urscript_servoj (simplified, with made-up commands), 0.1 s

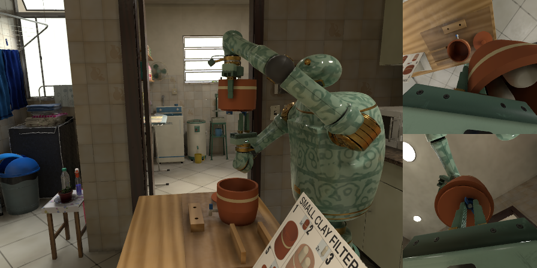R joints 49 30 -72 115 16 101 5, 358 -106 399, -2 -2 100, -93 -37 -3, 17. L joints 139 -7 -84 56 -120 149 -20, 421 -56 490, 3 5 -100, -48 -87 -6, 10. Torso joints 301. Base. Camera 635 1065 540, -8 -98 -18, -100 8 -2
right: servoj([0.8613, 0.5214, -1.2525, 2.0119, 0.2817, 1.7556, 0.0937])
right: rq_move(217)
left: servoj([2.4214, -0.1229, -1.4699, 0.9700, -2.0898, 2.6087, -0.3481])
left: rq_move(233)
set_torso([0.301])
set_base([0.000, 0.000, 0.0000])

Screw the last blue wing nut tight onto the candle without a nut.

right: servoj([0.9789, 0.5446, -1.3924, 2.0054, 0.2810, 1.8866, 0.4171])
right: rq_move(255)
left: servoj([2.4147, -0.1136, -1.4447, 0.9596, -2.0791, 2.6052, -0.3408])
left: rq_move(255)
set_base([0.000, 0.000, -0.0001])
